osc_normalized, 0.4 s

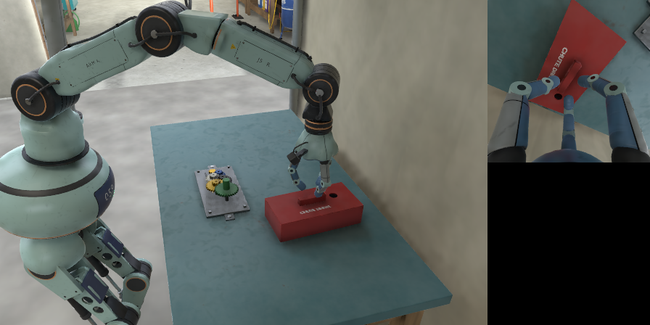R 633 -157 101, 0 -1 -100, -31 95 -1, 34, tips 0 -25 146, 22 13 147, -21 12 147. Base. Camera 479 -941 648, -1 85 -52, 100 0 -2

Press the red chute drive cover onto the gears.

[0.000, 0.015, -0.097, 0.014, 0.003, 0.002, 0.52, 0.000, 0.000, 0.000, 0.000, 0.000, 0.000, 0.000, 0.000, 0.000, 0.000, 0.000, 0.000]
